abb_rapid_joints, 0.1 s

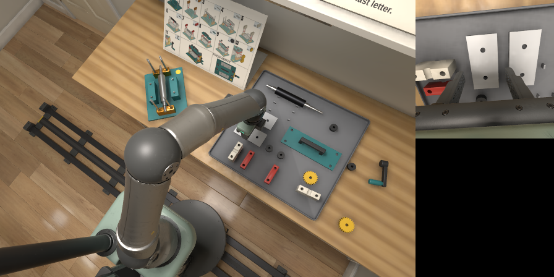R joints 3 31 -6 105 5 43 -101, 540 -67 67, 0 0 -100, 100 -1 0, 66. Torso joints 469. Base. Camera 267 -207 958, 17 27 -95, 54 -83 -14
MoveAbsJ [3.0,31.1,-6.1,105.4,4.9,43.5,-101.0], vmax, fine, tool0;
g_MoveTo 65.6;
Set_torso [468.9];
Set_base [0.0,0.0,0.0];

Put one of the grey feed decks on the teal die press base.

MoveAbsJ [3.2,32.4,-5.8,105.8,5.0,41.9,-101.0], vmax, fine, tool0;
Set_base [0.0,0.1,0.0];
